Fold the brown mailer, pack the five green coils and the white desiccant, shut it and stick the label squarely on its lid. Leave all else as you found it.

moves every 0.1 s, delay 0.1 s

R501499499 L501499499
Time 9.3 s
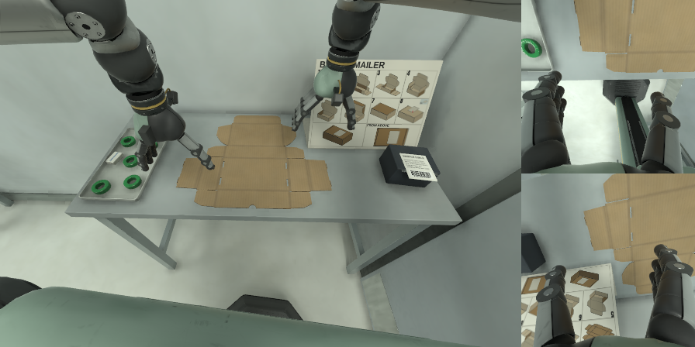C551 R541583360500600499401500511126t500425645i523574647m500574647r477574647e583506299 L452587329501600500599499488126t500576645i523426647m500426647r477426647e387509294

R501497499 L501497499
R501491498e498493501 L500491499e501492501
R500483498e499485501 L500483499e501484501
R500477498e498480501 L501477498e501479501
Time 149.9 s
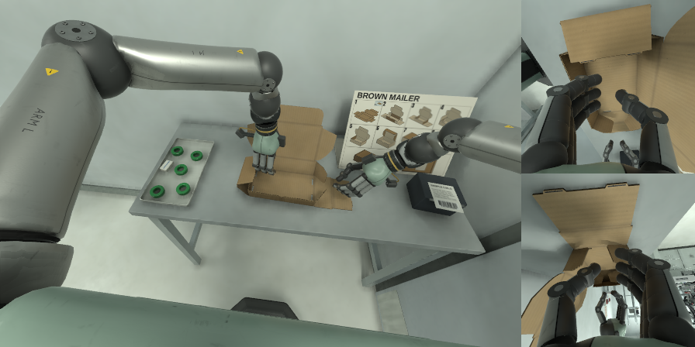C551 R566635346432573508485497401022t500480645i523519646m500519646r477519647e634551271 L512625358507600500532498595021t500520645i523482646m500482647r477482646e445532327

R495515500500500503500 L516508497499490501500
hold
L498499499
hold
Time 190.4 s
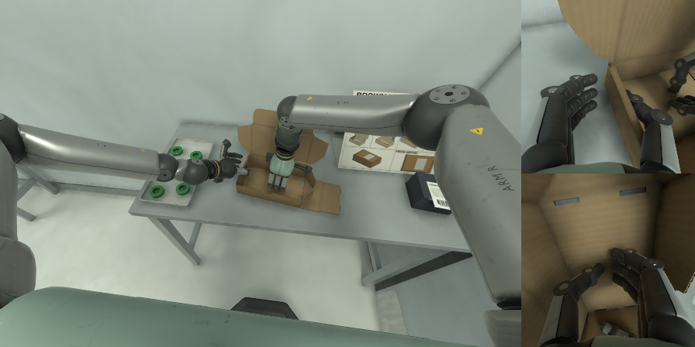C551 R515649359493600498469496405008t500486645i523512647m500512646r477512646e571547315 L484642376552557563580494440033t500527645i523476646m500476647r477476646e388554311

L495509502501499500500e505500504
Rt500494502 L495509502e505499504
Rt500494502 L495509502501500501500t500489498e504500503
L494510502502500501500t500489498e504502503
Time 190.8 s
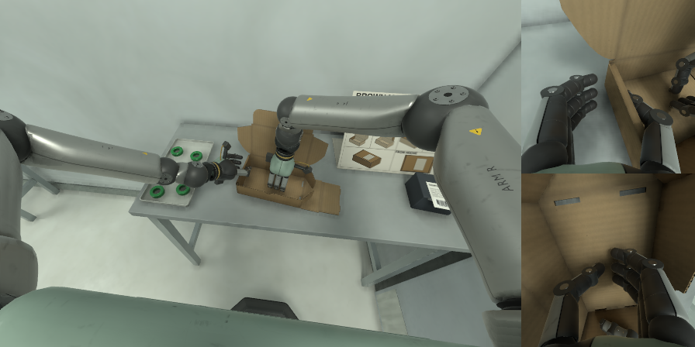C551 R515649359493600498469496405008t500486645i523512647m500512646r477512646e571547316 L484643376553556564580493440032t500526645i523476646m500476647r477476646e390553312

Rt500495502 Le503502502
hold
hold
Ri500508503
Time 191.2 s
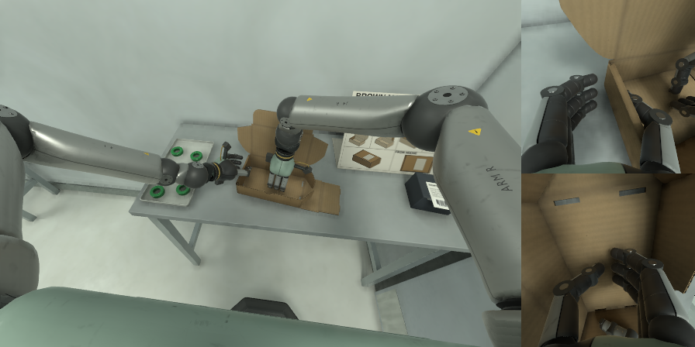C551 R515649359493600498469496405008t500486645i523512647m500512646r477512646e571547316 L484644376553555564580493440031t500526645i523476646m500476647r477476646e391552313

hold
Rt500496502 L494508502
L495506502501500502500
L496505502500500502500
L497504501e497506498
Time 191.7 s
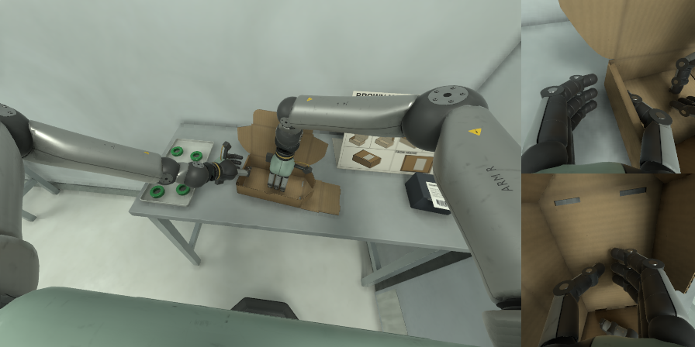C551 R515649359493600498469496405008t500487645i523513647m500512646r477512646e571547316 L484643376553556564580493440031t500525645i523476646m500476647r477476646e391551313

Le497507498
Lt500491498
Rt500495502 L496504502
hold
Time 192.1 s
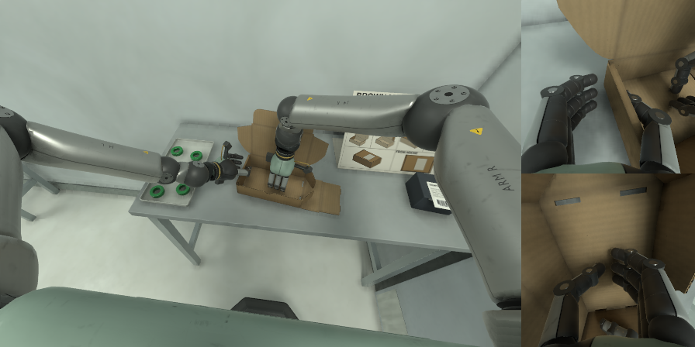C551 R515649359493600498469496405008t500487645i523513647m500512646r477512646e571547315 L484643376553556564580493440030t500525645i523476646m500476647r477476646e390552312

Lt500492498i500503501m500503501r500503501
Ri500506503 Lt500494498i500506498m500506498r500506498
Li500506498m500506498r500506498
Li500506498m500506498r500506498
Li500506498m500506498r500506498
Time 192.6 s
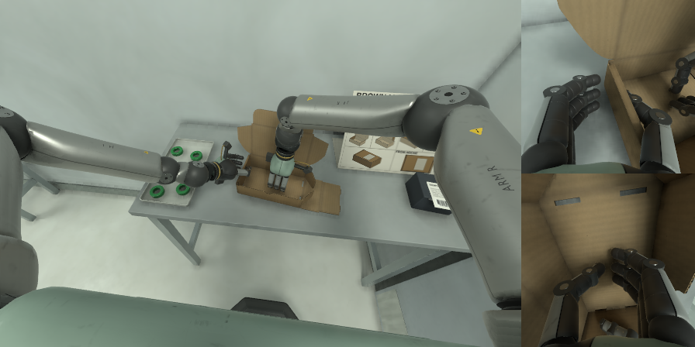C551 R516649359493600498469496405008t500487645i523513647m500512646r477512646e571547315 L484643376553556564580493440026t500525645i523482645m500482645r477482645e390552312

Li500506498m500506498r500506498
Lt500494499i500506498m500506498r500506498
Li500506498m500506498r500506498
Ri500505503 Li500506498m500506498r500506498
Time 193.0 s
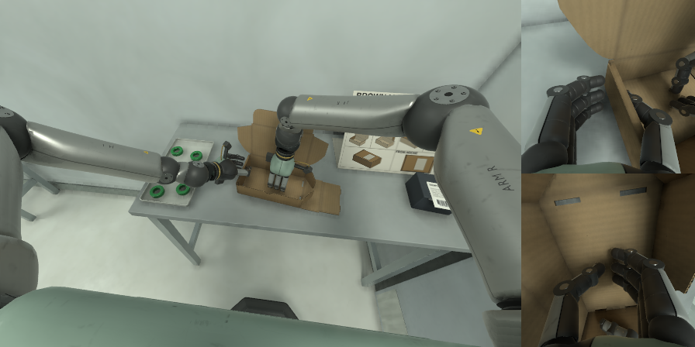C551 R516649359493600498469496405008t500487645i523513647m500512646r477512646e571547315 L484643376552556564580493440019t500526645i523488643m500489643r477488643e390552312

Li500506498m500506498r500506498
Li500506497m500506497r500506497
Li500506497m500506497r500506497
Rt500496501 Li500506497m500506497r500506497
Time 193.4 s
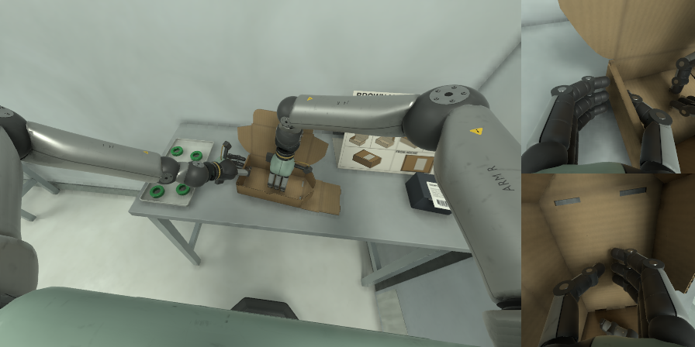C551 R516649359493600498469496405008t500487645i523513647m500512646r477512646e571547315 L484643376552556564580493440012t500526645i523496639m500496640r477496639e390552312

Rt500494501i500507503m500502500r500502500 Li500505497m500505497r500505497
R504510497t500489501i500511503m500506500r500505500 L498504501i500505497m500505497r500505497
R503508498t500485501i500516502m500509500r500508500 Li500505497m500505497r500505497
R502505499t500480501i500522502m500511500r500511500 L499504500i500505497m500505497r500505498
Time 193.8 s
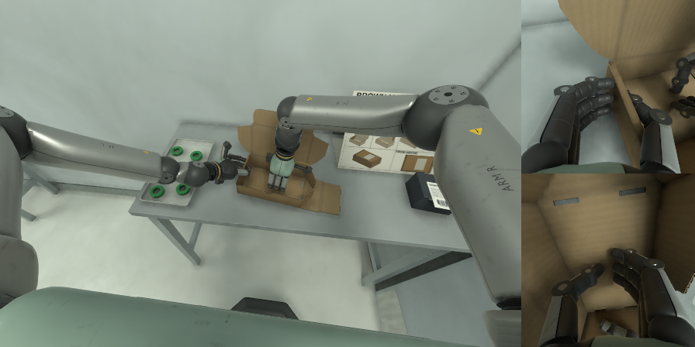C551 R516649358494600497469495405015t500484644i523513646m500516646r477516646e571547315 L484643376552556564580493440007t500526645i523499638m500501637r477501636e390552312

R501500499t500476501i500527502m500512500r500512500 L500504500m500505497r500504498
R499488497502499501500t500473500i500529500m500512500r500512500 Lt500495499m500505497r500504498
R499476496503498502500t500475498i500526498m500512500r500512500e510482497 Lr500504498
R501468496504498502500t500490499i500508498m500512500r500512500 L500503498m500505497
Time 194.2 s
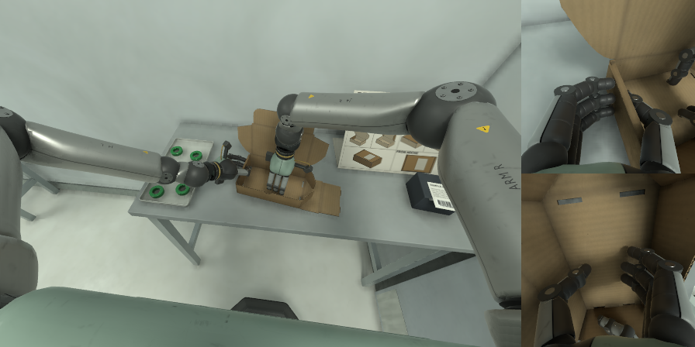C551 R515644357493600499471497404054t500458644i523543647m500530647r477530646e574542314 L484643375552556564580493441005t500526645i523500637m500503636r477506634e390552311

R502468494504498503500t500497500i500500499m500512500r500512500
R508470493503499506500t500499501i500498500m500512500r500512500
R514473492503499508500t500495501i500503501m500512500r500512500
R520477490503500510500t500491501i500508501m500512500r500512500
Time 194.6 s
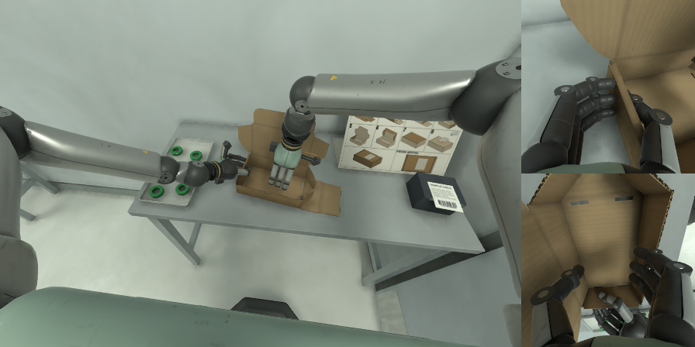C551 R518630355485599505473500404073t500453644i523545646m500544647r477543647e587535309 L484643375552556564580493441005t500526645i523500637m500503636r477507634e390552311

R523482489503500512500t500489500i500510500m500512500r500513500
R527489490503500513500t500488500i500511500m500512500r500512500
R530496490503500513500t500487500i500512500m500512500r500512500
R530500490504499513500t500488500i500512500m500512500r500512500
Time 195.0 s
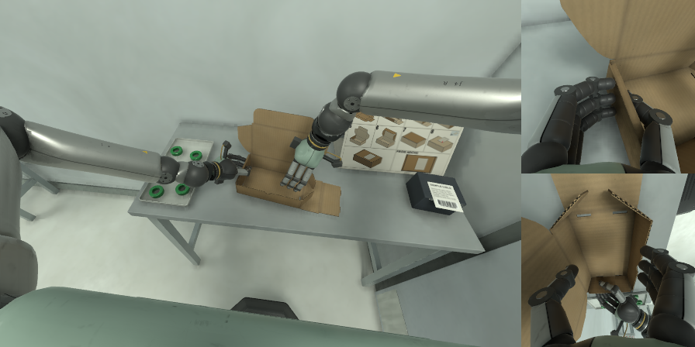C551 R529625351467594510472500404099t500441645i523558647m500558647r477558647e609537298 L484643375552556564580493441005t500526645i523500637m500503636r477507634e390552311

R530502490504499513500t500489501i500512500m500512500r500512500
R530502489503500513500t500487500i500512499m500509500r500509500e539513464
R529502490503500513500t500488498i500511498m500511498r500511498
R527505492503500513500t500490497i500511496m500511496r500511496
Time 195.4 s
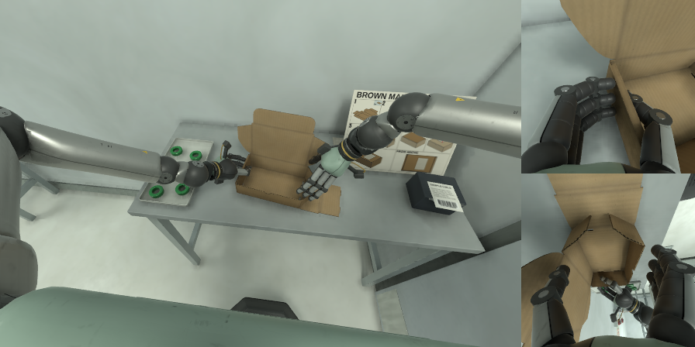C551 R541625347449585515473500404126t500427645i523573646m500571647r477571647e627543282 L484643376552556564580493441005t500526645i523500637m500503636r477507634e390552311

R524509494503499513500t500488494i500511494m500513494r500513494
R520511497504499513500t500486492i500512493m500513493r500512493
R515514499504499513500t500482489i500512492m500513492r500512492
R512516501503499513500t500485489i500512492m500512492r500512492
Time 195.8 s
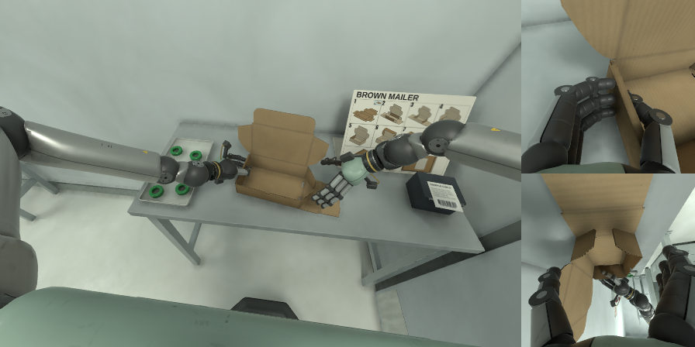C551 R550629346434573518474500403126t500414638i523586639m500586640r477585639e635551271 L484643376552556564580494441005t500526645i523500637m500504636r477507634e390552311

R509516502503499512500t500487489i500513491m500513491r500513491
R505515503503499510500t500490490i500512492m500512492r500512492
R502514503503499509500
R497512503502499507500t500495496i500505497m500504497r500505497
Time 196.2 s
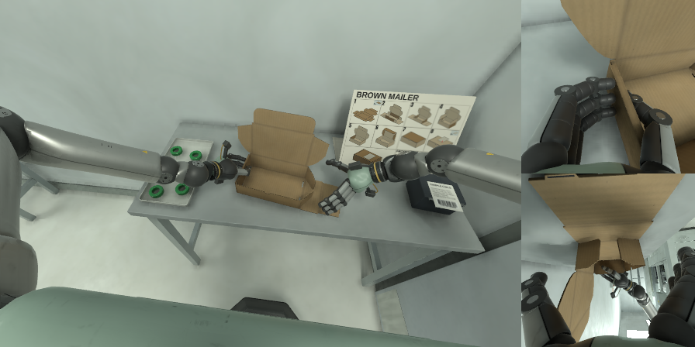C551 R552636347422560519476500403126t500401628i523599631m500600630r477598631e636558268 L484643376552556564580493441005t500526645i523500637m500504635r477507634e390552311

R494509503501500505500
R492507503501500503500
R491507503501500503500
R491507503
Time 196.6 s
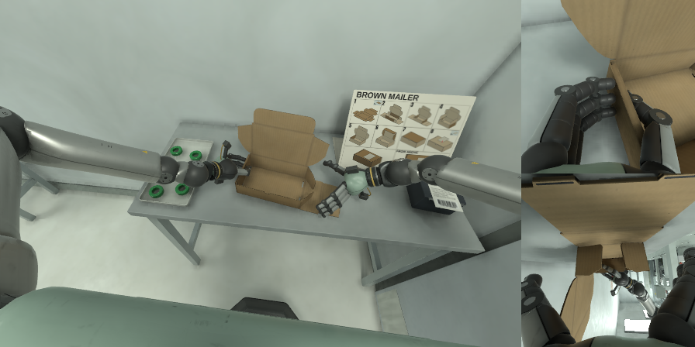C551 R549640349419555519477500403126t500398626i523601629m500600630r477601629e635562270 L484643376552556564580493441005t500526645i523500637m500504635r477507634e390552311

R492506503501501502500
R495503501
hold
hold
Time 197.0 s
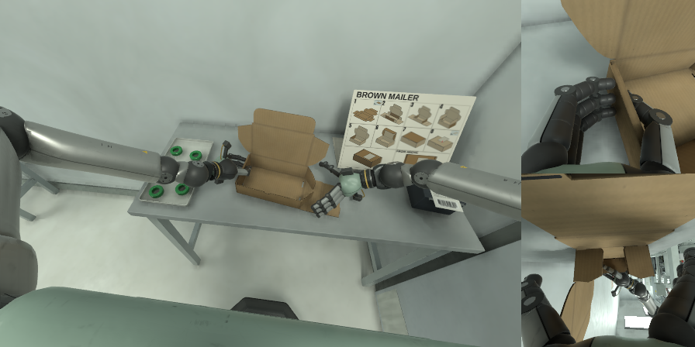C551 R547641350418553520476500403126t500398626i523601629m500600630r477601629e634564271 L484643376552556564580493441005t500526645i523500637m500504635r477507634e390552311

hold
R493500500
R487500501500501500500
R485500501
R486500501500502500500
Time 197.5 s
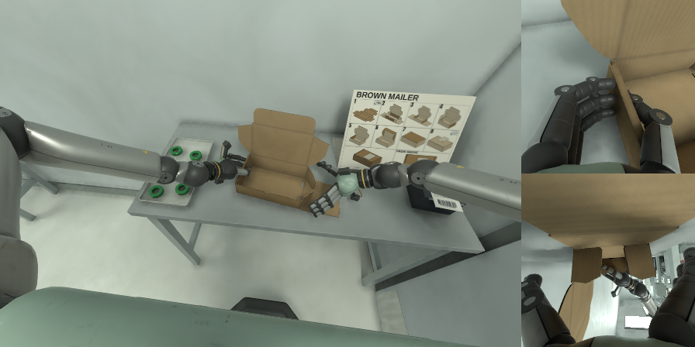C551 R543642350418553521475500403126t500398626i523601629m500600630r477601629e633565273 L484643376552556564580493441005t500526645i523500637m500504635r477507634e390552311

R486500502
R487499502e494500509
R488499502
R490499502
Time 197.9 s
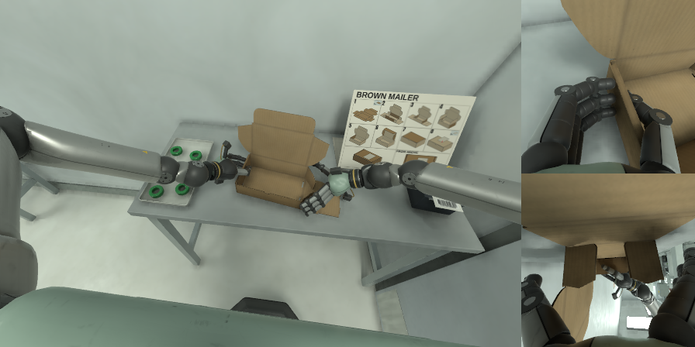C551 R538642351418553522474500404126t500398626i523601629m500600630r477601629e631566276 L484643376552556564580493441005t500526645i523500637m500504635r477507634e390552311

R493500501
hold
hold
hold
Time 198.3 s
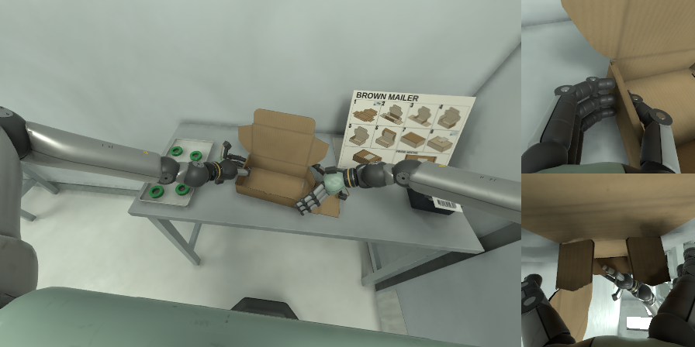C551 R535642352418553522474500404126t500398626i523601629m500600630r477601629e630566277 L484643376552556564580493441005t500526645i523500637m500504635r477507634e390552311

Rt500504503i500496502m500496502r500496502
Rt500507507i500492505m500492505r500492505
Rt500510509i500489507m500489507r500489507
Rt500512509i500489507m500489507r500489507
Rt500513510i500488508m500489508r500488508
